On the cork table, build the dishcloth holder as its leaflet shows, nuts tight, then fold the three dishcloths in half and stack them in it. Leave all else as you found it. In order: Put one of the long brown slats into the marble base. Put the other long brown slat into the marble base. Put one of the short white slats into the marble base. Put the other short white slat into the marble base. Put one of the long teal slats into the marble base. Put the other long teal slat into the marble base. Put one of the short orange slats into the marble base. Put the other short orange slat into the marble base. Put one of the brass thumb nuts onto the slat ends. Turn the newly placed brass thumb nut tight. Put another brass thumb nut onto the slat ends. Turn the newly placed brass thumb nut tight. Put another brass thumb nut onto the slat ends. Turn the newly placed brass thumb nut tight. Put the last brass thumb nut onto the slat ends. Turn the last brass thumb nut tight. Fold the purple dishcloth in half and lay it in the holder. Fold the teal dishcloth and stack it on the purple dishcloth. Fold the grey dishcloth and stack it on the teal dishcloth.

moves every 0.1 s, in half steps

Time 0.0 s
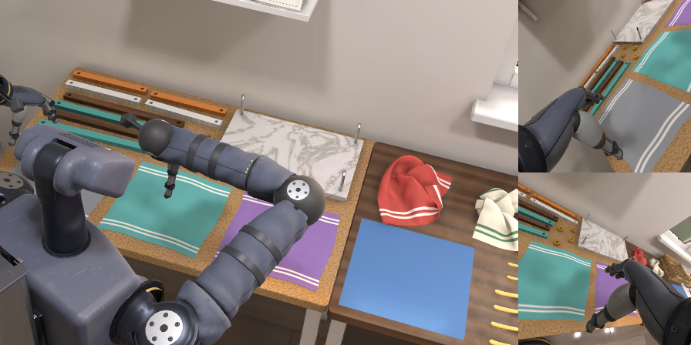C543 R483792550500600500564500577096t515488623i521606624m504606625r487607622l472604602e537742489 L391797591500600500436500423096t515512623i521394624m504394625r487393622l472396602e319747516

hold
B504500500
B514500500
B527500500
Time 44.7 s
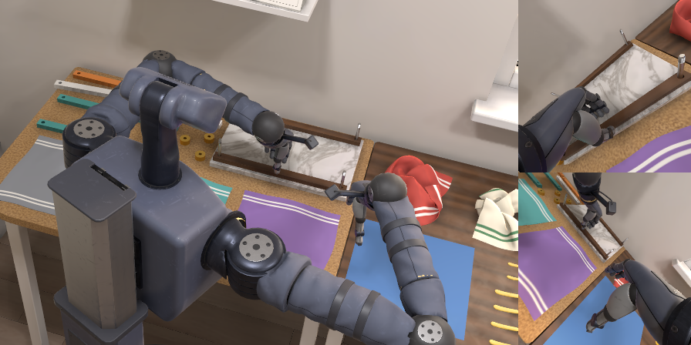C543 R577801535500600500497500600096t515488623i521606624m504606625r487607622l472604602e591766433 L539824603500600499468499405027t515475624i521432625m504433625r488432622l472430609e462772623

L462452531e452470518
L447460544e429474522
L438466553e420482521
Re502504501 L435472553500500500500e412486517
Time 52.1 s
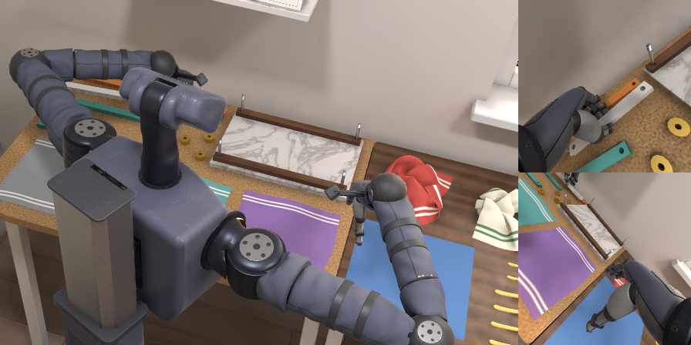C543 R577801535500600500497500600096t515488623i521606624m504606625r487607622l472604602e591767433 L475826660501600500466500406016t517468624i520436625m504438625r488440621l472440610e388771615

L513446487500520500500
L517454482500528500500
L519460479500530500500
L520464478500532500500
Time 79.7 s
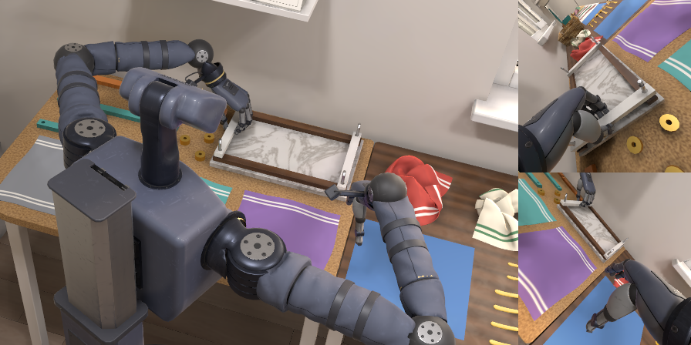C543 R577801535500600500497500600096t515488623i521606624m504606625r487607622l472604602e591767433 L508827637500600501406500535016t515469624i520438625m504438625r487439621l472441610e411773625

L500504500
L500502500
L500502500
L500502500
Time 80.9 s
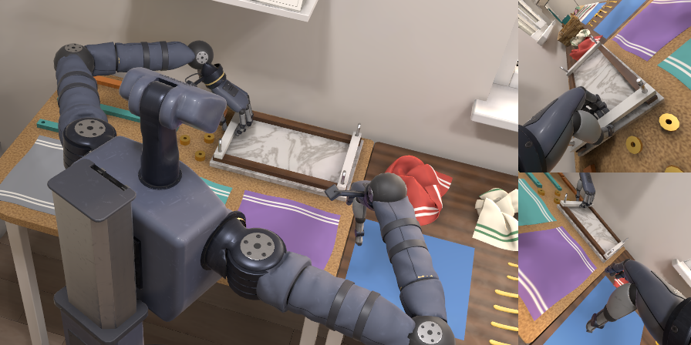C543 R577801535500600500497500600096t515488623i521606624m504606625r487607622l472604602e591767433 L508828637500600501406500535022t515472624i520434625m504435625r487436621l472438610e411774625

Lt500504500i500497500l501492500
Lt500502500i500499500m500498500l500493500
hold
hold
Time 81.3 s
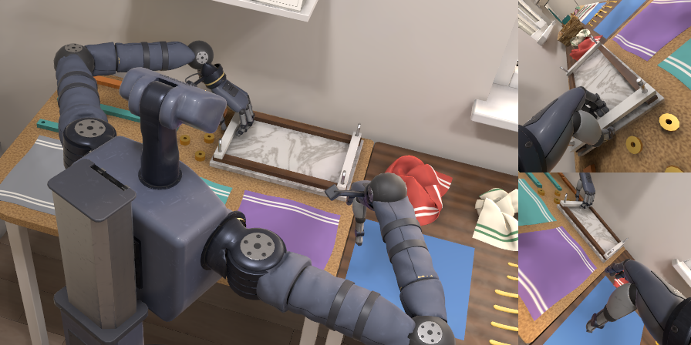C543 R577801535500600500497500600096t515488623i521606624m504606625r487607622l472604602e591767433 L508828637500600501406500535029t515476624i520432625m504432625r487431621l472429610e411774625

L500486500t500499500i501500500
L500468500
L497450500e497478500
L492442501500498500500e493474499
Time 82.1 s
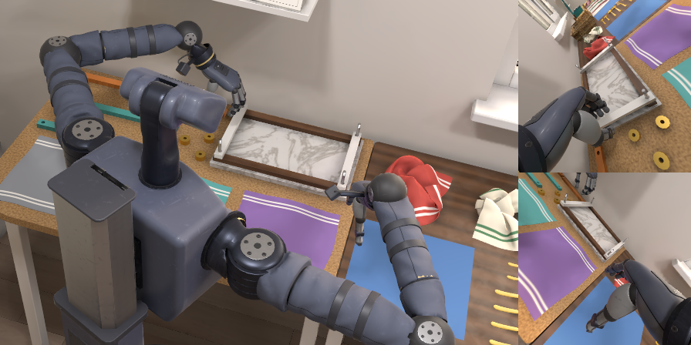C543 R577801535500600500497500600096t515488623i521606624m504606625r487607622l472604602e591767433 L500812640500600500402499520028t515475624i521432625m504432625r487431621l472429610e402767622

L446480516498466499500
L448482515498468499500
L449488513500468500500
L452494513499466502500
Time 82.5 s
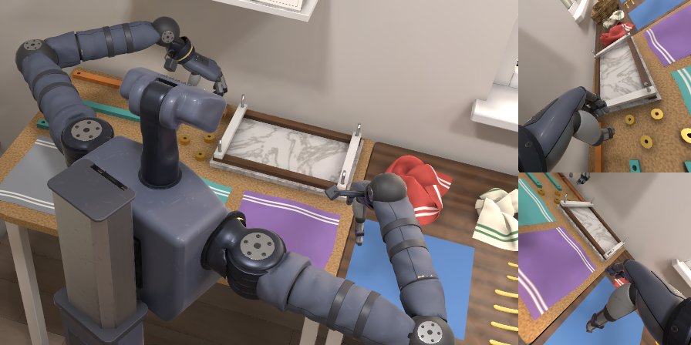C543 R577801535500600500497500600096t515488623i521606624m504606625r487607622l472604602e591767433 L489809643500600500400500494028t515475624i521432625m504432625r487431621l472429610e390767616

L454498512499466502500
L456500514500468500500
L457502512500468500500
L457504512500468500500
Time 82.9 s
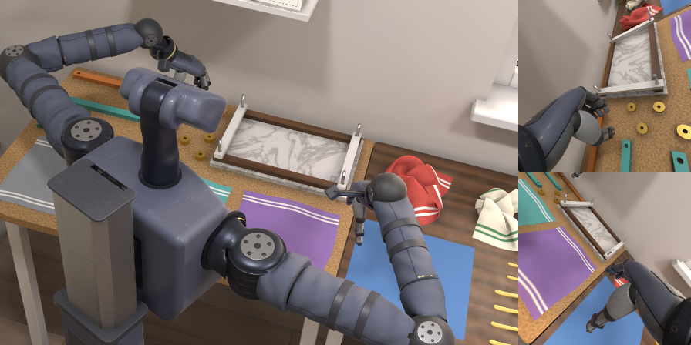C543 R577801535500600500497500600096t515488623i521606624m504606625r487607622l472604602e591767433 L479809645500600499405500469028t515475624i521432625m504432625r487431621l472429610e382767610

L457504512500468500500
L457502512500466500500
L456502511502466501500
L454504512500468503500
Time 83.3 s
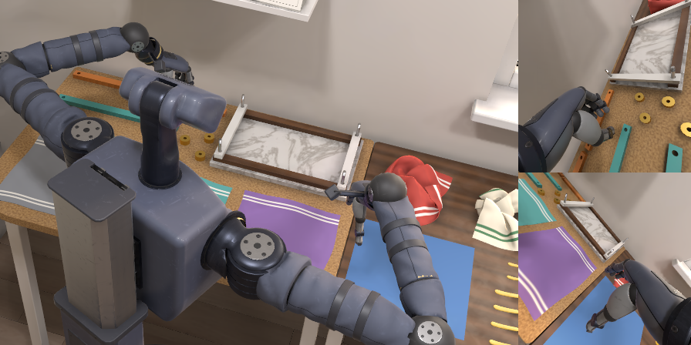C543 R577801535500600500497500600096t515488623i521606624m504606625r487607622l472604602e591767433 L469809648501600500416501446028t515475624i521432625m504432625r487431621l472429610e375768604

L456504514499468502500
L457504512500468500500
L456502511500468500500
L456502511500466500500
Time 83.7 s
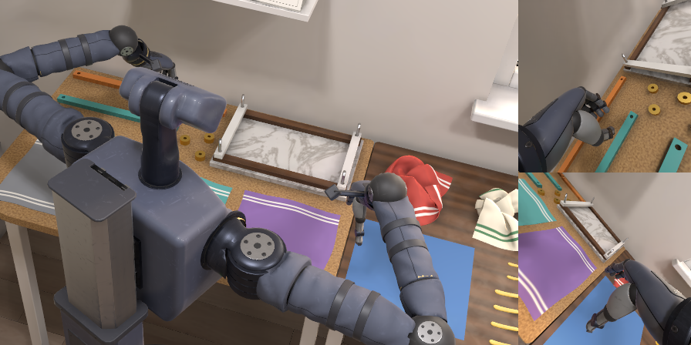C543 R577801535500600500497500600096t515488623i521606624m504606625r487607622l472604602e591767433 L459810651500600500432500427028t515475624i521432625m504432625r487431621l472429610e370769599

L457502512500466500500
L457502512500468500500
L457502512500468500500
L457504512499468502500
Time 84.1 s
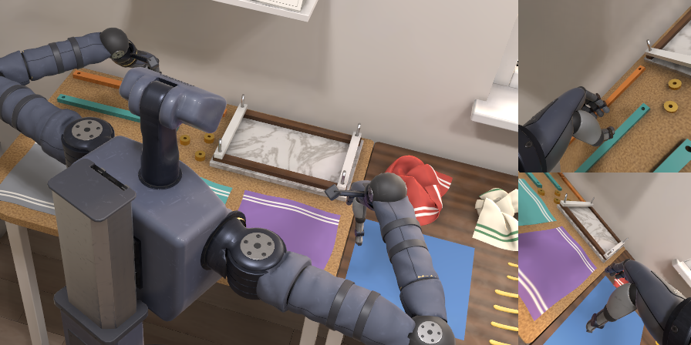C543 R577801535500600500497500600096t515488623i521606624m504606625r487607622l472604602e591767433 L450811653501600500453500412028t515475624i521432625m504432625r487431621l472429610e366769594

L454508512499468502500e490506484
Re502502501 L452514513502470501500e487510482
L446534516502482501500
L444552516500494500500
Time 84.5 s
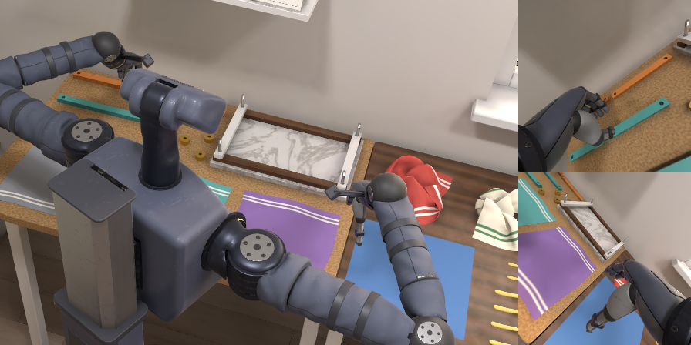C543 R577801535500600500497500600096t515488623i521606624m504606625r487607622l472604602e591767433 L439814656500600500471500404028t515475624i521432625m504432625r487431621l472429610e363770590

L449562513
L461558510
L479546507
L493534502
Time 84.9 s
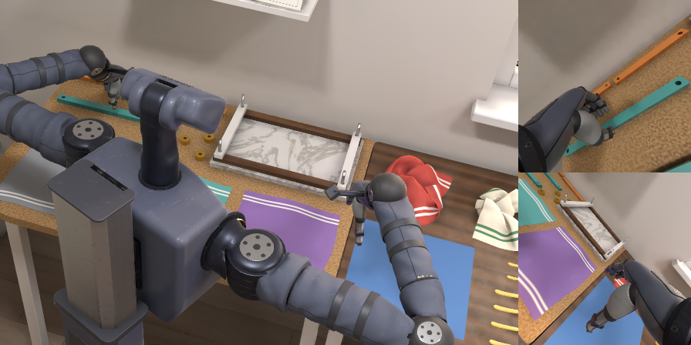C543 R577801535500600500497500600096t515488623i521606624m504606625r487607622l472604602e591767433 L430827658500600500472500404028t515475624i521432625m504432625r487431621l472429610e360769585

L497518500
hold
L500500500
hold
hold
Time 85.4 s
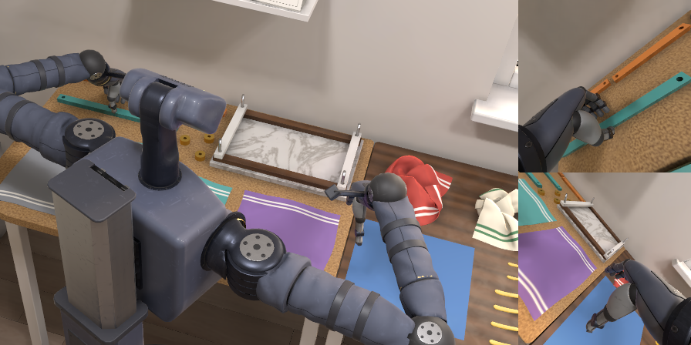C543 R577801535500600500497500600096t515488623i521606624m504606625r487607622l472604602e591767433 L430829659500600500472500404028t515475624i521432625m504432625r487431621l472429610e360769585

L501504498
L501510498
L502512501
L500512503
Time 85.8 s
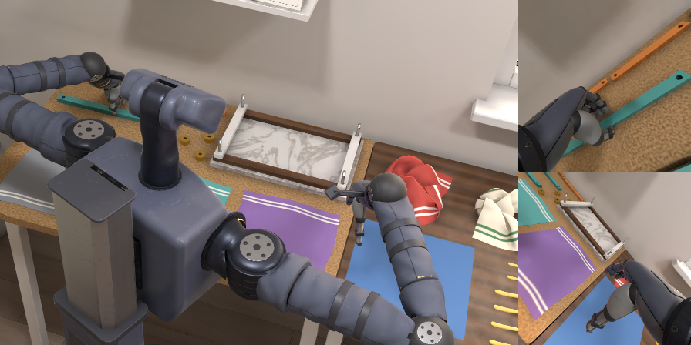C543 R577801535500600500497500600096t515488623i521606624m504606625r487607622l472604602e591767433 L430831659500600500472500404028t515475624i521432625m504432625r487431621l472429610e361769586

L500510500
L500510500
L500510500
L500510500
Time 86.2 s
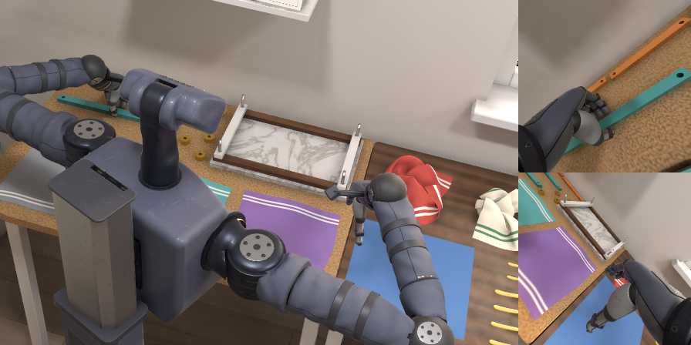C543 R577801535500600500497500600096t515488623i521606624m504606625r487607622l472604602e591767433 L430833659500600500472500404028t515475624i521432625m504432625r487431621l472429610e361769586

L500510497
L498508499
L500504500
L500504500
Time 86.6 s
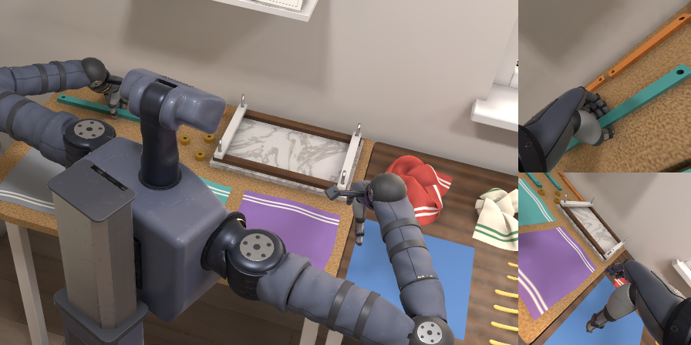C543 R577801535500600500497500600096t515488623i521606624m504606625r487607622l472604602e591767433 L430835659500600500472500404028t515475624i521432625m504432625r487431621l472429610e361769586

hold
hold
L500500500t500498500i500501500m500501500r500501500l500502500
Lt500495500i500504500m500505500r500505500l500505500
Lt500495500l501506500
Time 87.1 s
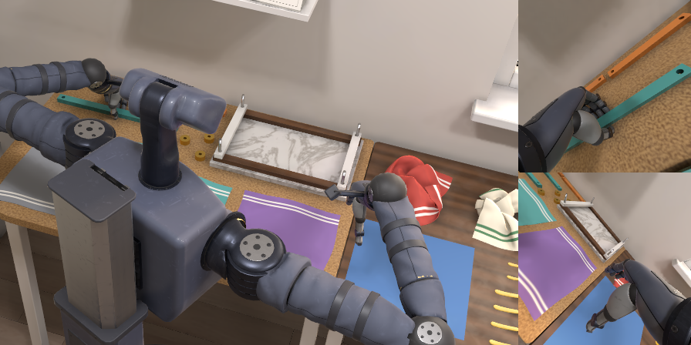C543 R577801535500600500497500600096t515488623i521606624m504606625r487607622l472604602e591767433 L430835659500600500472500404023t515472625i521434625m504434625r487434621l472432610e361769586

Lt500495500i500504500m500505500r500505500l501506500
Lt500495500i500504500m500499500r500505500l500506500
Lt500500499i500504500r500505500l500506500
Lt500497499i500501500m500501500r500501500l500503500
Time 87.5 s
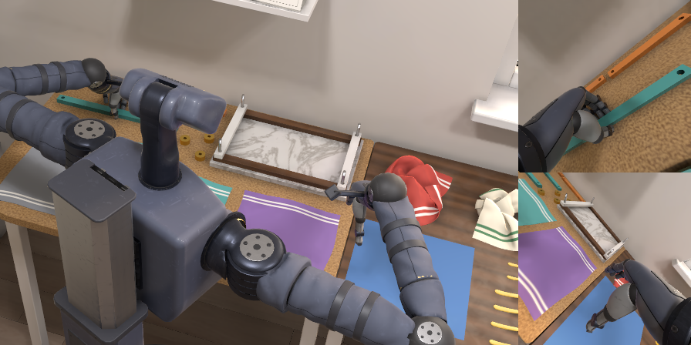C543 R577801535500600500497500600096t515488623i521606624m504606625r487607622l472604602e591767433 L430835659500600500471500404021t515472625i521437626m504435625r487438622l472439610e361769586

Lt501485495i499506498m500505499r501503499
L500500500t503472490i499510496m501509497r501503499
Lt504468487i499514495m501509497r501505498
Li499515495
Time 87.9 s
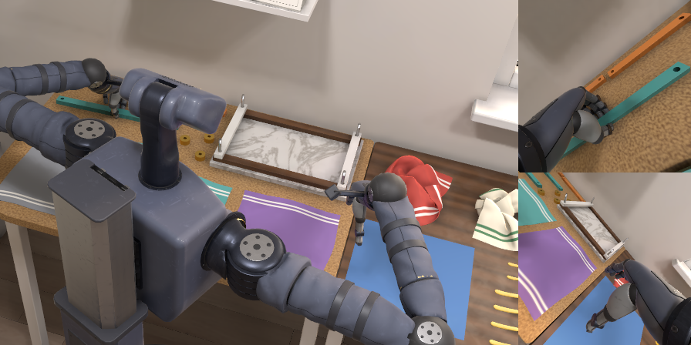C543 R577801535500600500497500600096t515488623i521606624m504606625r487607622l472604602e591767433 L430836659500600500471500404016t516468624i521437625m504437625r488438622l473439610e361769586

Lt503471488i499516494
Lm500509496
Lt502472488
Lr500504499
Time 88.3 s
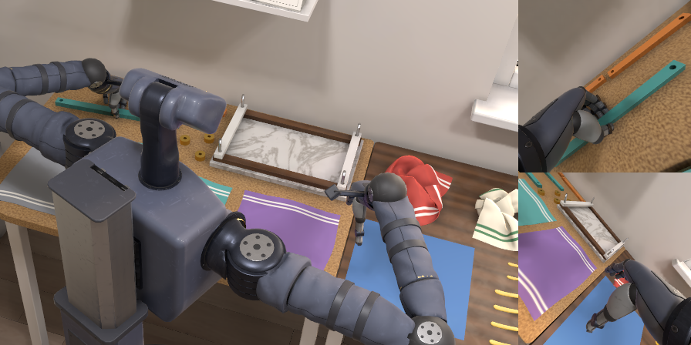C543 R577801535500600500497500600096t515488623i521606624m504606625r487607622l472604602e591767433 L430836659500600500471500404016t516468624i520436625m504437625r488439621l473439610e361769586

hold
L500490500
Re501500498 L500478500e497508495
L500462500
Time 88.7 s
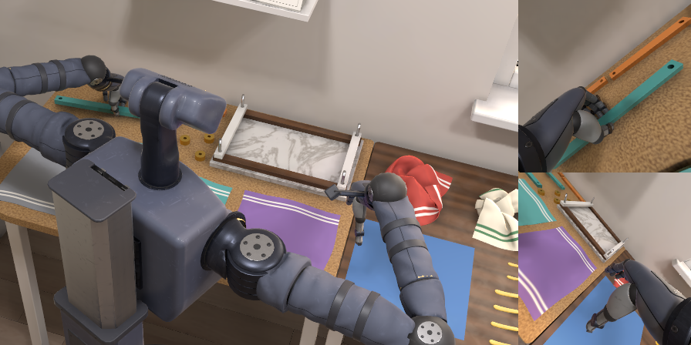C543 R577801535500600500497500600096t515488623i521606624m504606625r487607622l472604602e591767433 L430832659500600500472500404016t517468624i520436625m504437625r487439621l473439610e361770586

L501448498t500472489i500517494
L510440497
L521438499
L541444500500504500500
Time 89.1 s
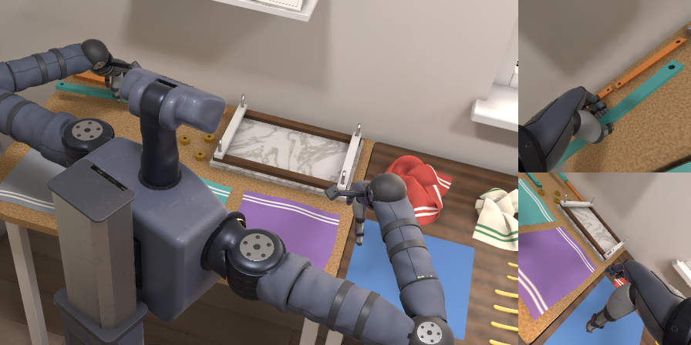C543 R577801535500600500497500600096t515488623i521606624m504606625r487607622l472604602e591767433 L434819658500600500471500404016t516468624i520436625m504437625r487439621l473439610e361770586

L560454499500506500500
L568460498
L571462498500504500500
L572464496500506500500
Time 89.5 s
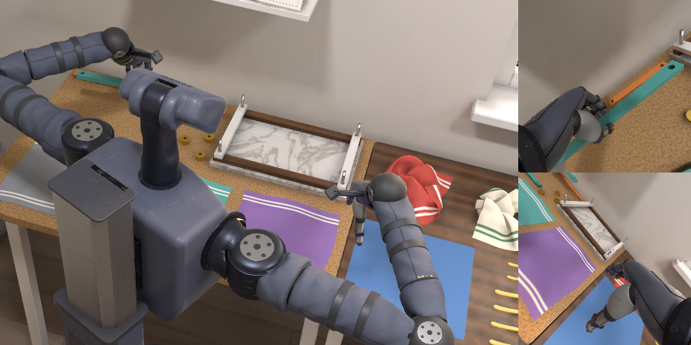C543 R577801535500600500497500600096t515488623i521606624m504606625r487607622l472604602e591767433 L449811658500600500468500405016t516468624i520436625m504437625r487439621l473439610e367769596

L572466496500506500500t499472488
L575476499
L578490495
L581498495e561488549
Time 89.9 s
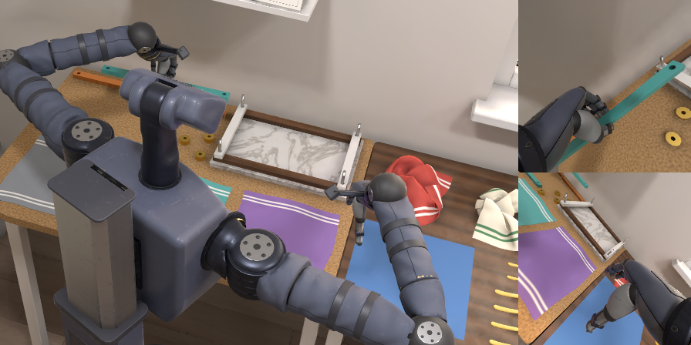C543 R577801535500600500497500600096t515488623i521606624m504606625r487607622l472604602e591767433 L465807657500600500466500406016t516468624i520436625m504437625r487439622l473439610e378768608

L579500497e562484547
L579498494
L579500494
L581500495
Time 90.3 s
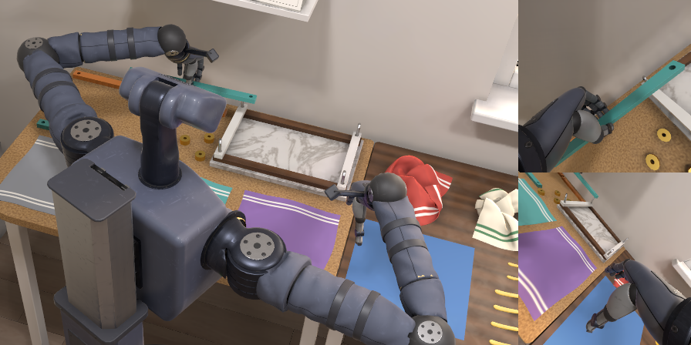C543 R577801535500600500497500600096t515488623i521606624m504606625r487607622l472604602e591767433 L483807657500600500466500406016t516468624i520436625m504437625r487439622l473439610e392765618

L581500495t498473489i500517494r500504498
L579500494
L579500494e577490525
L579500494e578486521
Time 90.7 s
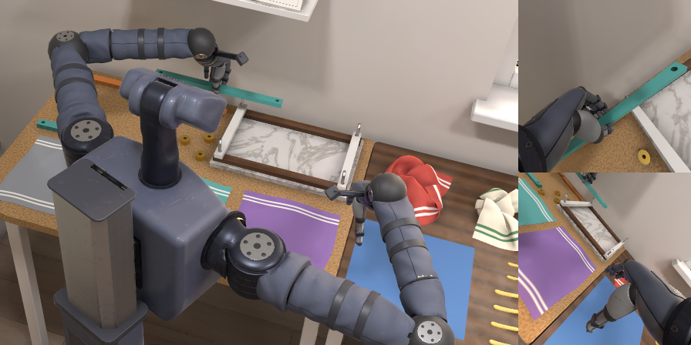C543 R577801535500600500497500600096t515488623i521606624m504606625r487607622l472604602e591767433 L501807655500600500466500406016t515468624i521437625m504437625r487438621l473439610e409764625

L581498495
L581500495
L579500494
L579500494
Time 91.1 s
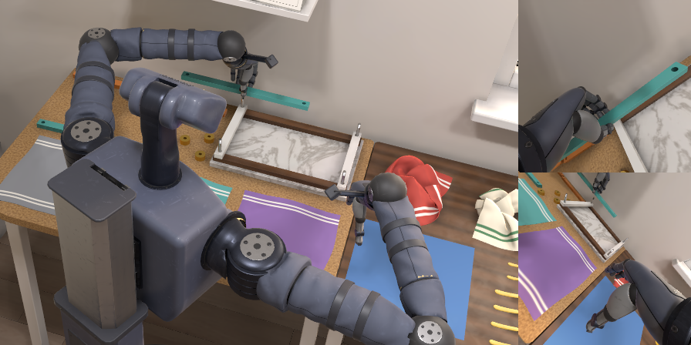C543 R577801535500600500497500600096t515488623i521606624m504606625r487607622l472604602e591767433 L518807655500600500466500406016t515468624i521437625m504437625r487438621l473439610e426763628

L579500494
L579500494
L579500494
L579504494e578494488
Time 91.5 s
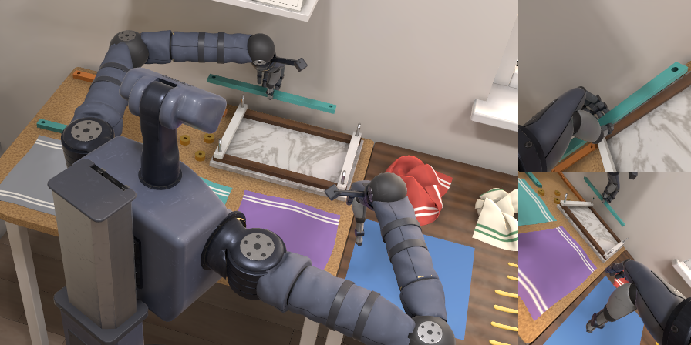C543 R577801535500600500497500600096t515488623i521606624m504606625r487607622l472604602e591767433 L536807653500600499466499406016t515468624i521437625m504437625r487438621l473439610e444763627

L577508490
L570512486
L559516483
L544514486
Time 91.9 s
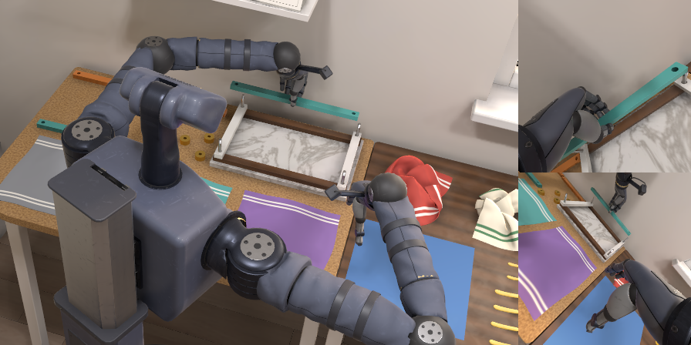C543 R577801535500600500497500600096t515488623i521606624m504606625r487607622l472604602e591767433 L551810651500600500466500406016t515468624i521437625m504437625r487438621l473439610e459764624

L532512489
L518506494
hold
hold
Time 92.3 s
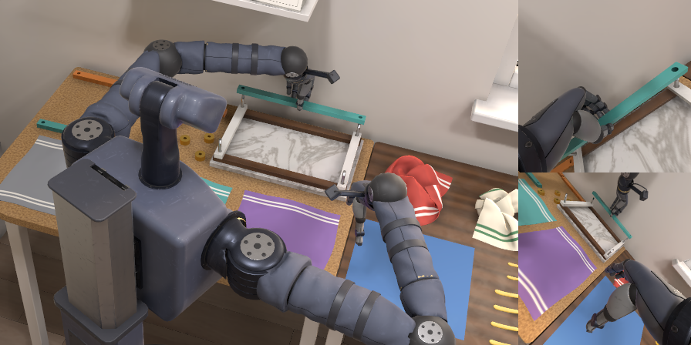C543 R577801535500600500497500600096t515488623i521606624m504606625r487607622l472604602e591767433 L554812650500600500466500406016t515468624i521437625m504437625r487438621l473439610e464765622

hold
L500500500
hold
L501500498500502500500
L501502498
L503502500500502500500
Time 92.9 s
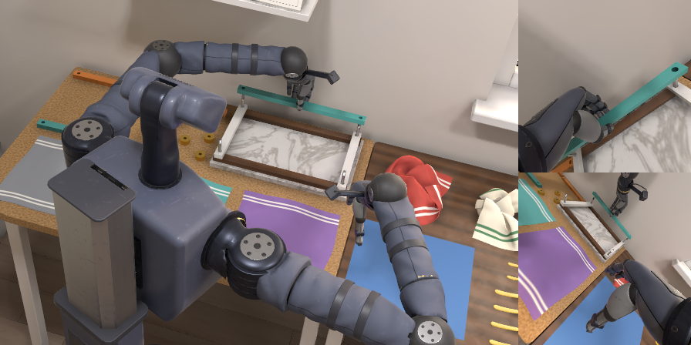C543 R577801535500600500497500600096t515488623i521606624m504606625r487607622l472604602e591767433 L554812649500600500465500406016t515468624i521437625m504437625r487438621l473439610e464765622

L503502500
hold
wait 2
L499500502
L499502502
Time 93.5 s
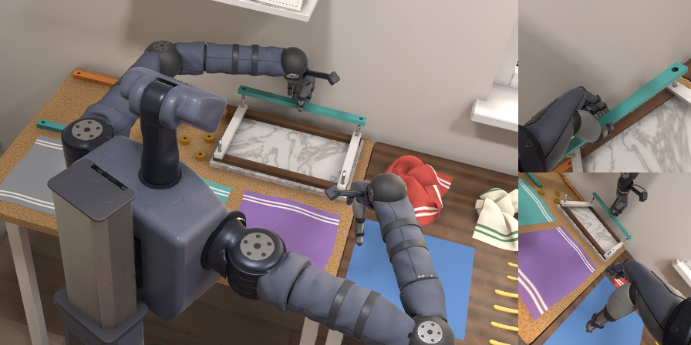C543 R577801535500600500497500600096t515488623i521606624m504606625r487607622l472604602e591767433 L554813649500600500464500407016t515468624i521437625m504437625r487438621l473439610e464765622

L500506500
L498508499
L498508499
L500506500
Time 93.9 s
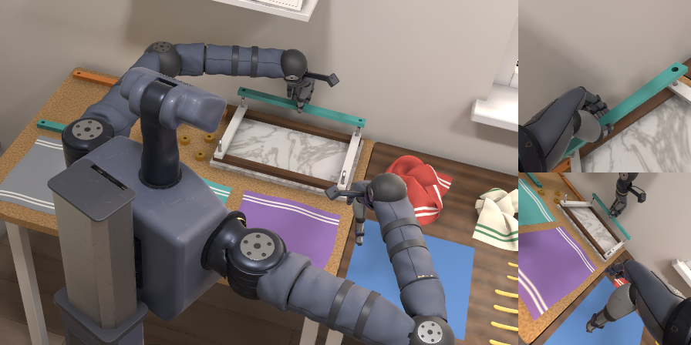C543 R577801535500600500497500600096t515488623i521606624m504606625r487607622l472604602e591767433 L554814649500600500464500407016t515468624i521437625m504437625r487438621l473439610e464766622

L500506500
L500506500t498473489r501504499
L500506500
L500506500
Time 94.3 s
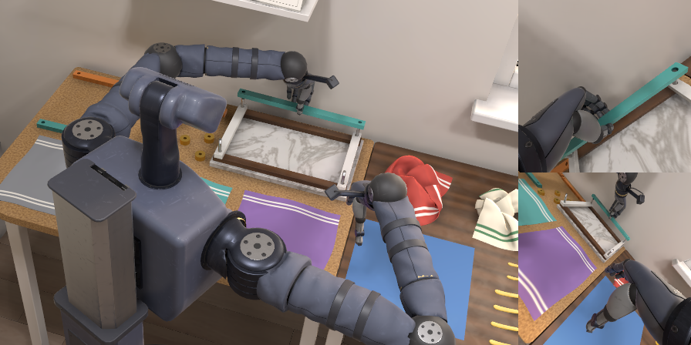C543 R577801535500600500497500600096t515488623i521606624m504606625r487607622l472604602e591767433 L554816650500600500464500407016t515468624i521437625m504437625r487438621l473439610e464767622

L500508500
L500508500
hold
hold
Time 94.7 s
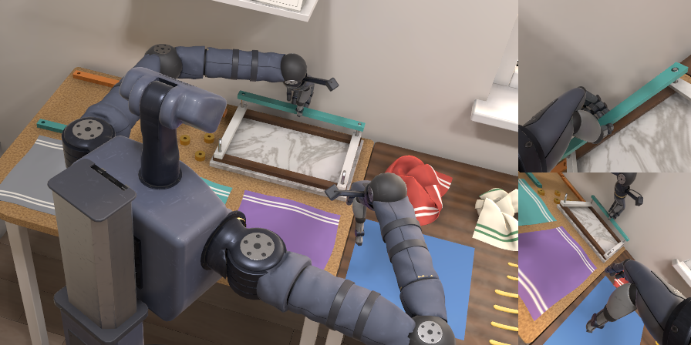C543 R577801535500600500497500600096t515488623i521606624m504606625r487607622l472604602e591767433 L554817650500600500464500407016t515468624i521437625m504437625r488438621l473439610e464768622

hold
L498502499500502500500
L498508499
L500512500
L500510500e501496498
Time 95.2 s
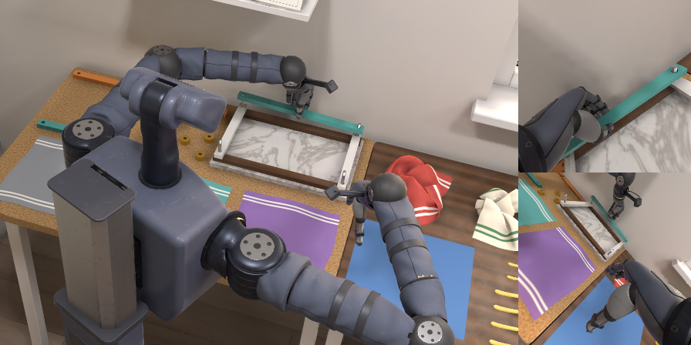C543 R577801535500600500497500600096t515488623i521606624m504606625r487607622l472604602e591767433 L554819649500600500464500407016t515468624i521437625m504437625r488438621l473439610e464769622

L500510500
L500510500
L500512500500500497500
L500512500
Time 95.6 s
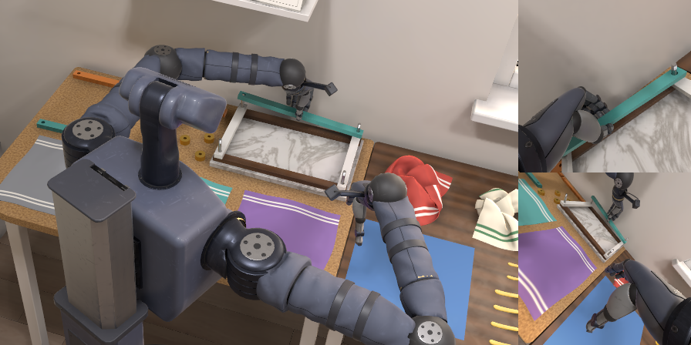C543 R577801535500600500497500600096t515488623i521606624m504606625r487607622l472604602e591767433 L554821649501600500464501407016t515468624i521437625m504438625r488438621l473439610e464769622

L499514502
L502500501
L500500500
hold
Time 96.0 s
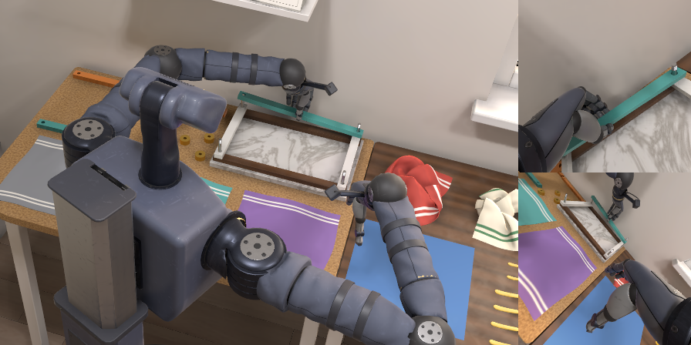C543 R577801535500600500497500600096t515488623i521606624m504606625r487607622l472604602e591767433 L555821649501600500464500407016t515468624i521437625m504437625r488438621l473439610e464769622

hold
hold
hold
hold
L497500500498500499500
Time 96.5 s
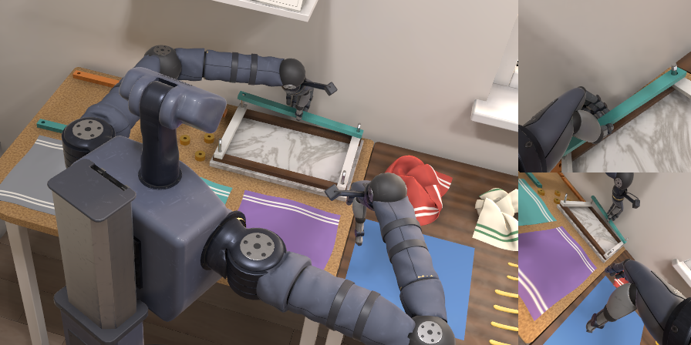C543 R577801535500600500497500600096t515488623i521606624m504606625r487607622l472604602e591767433 L554821649501600500464500407016t515468624i521437625m504437625r488438621l473439610e464769622

L497498500498500496500
L499494502499500494500
L499490502499500494500
L497492500499500494500
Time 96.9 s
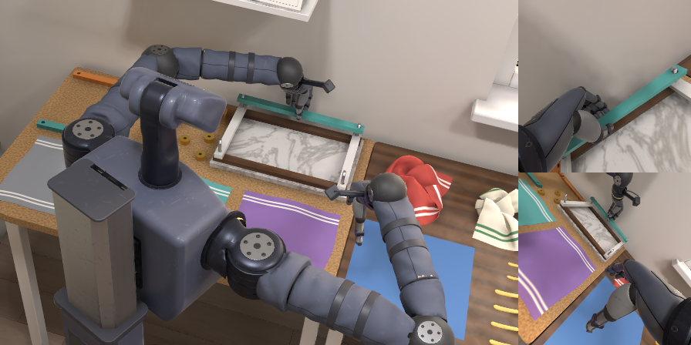C543 R577801535500600500497500600096t515488623i521606624m504606625r487607622l472604602e591767433 L554819649505600499464501407016t515468624i521437625m504437625r488438622l473439610e462769623

L497496500497500495500
L499498502497500495500
L499498502499500494500
hold
